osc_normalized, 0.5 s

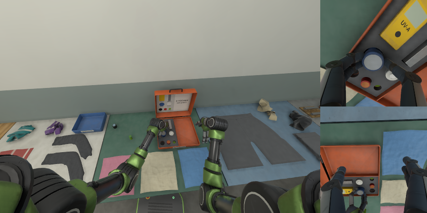R 508 -280 183, 0 0 -100, -98 -21 0, 126, tips 0 -75 146, 12 74 147, -12 74 147. L 565 -8 45, 0 0 -100, 68 -73 0, 43, tips 0 30 145, 12 -30 146, -12 -30 147. Base. Camera 113 2 900, 67 3 -74, 4 -100 0

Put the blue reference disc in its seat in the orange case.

[0.000, 0.000, 0.000, 0.000, 0.000, 0.000, -1.00, 0.000, 0.000, 0.000, 0.000, 0.000, 0.000, 0.000, 0.000, 0.000, -0.001, 0.003, -0.031, 0.000, 0.000, 0.000, 0.56, 0.000, 0.000, 0.000, 0.000, 0.000, 0.000, 0.000, 0.000, 0.000, 0.000, 0.000, 0.000]
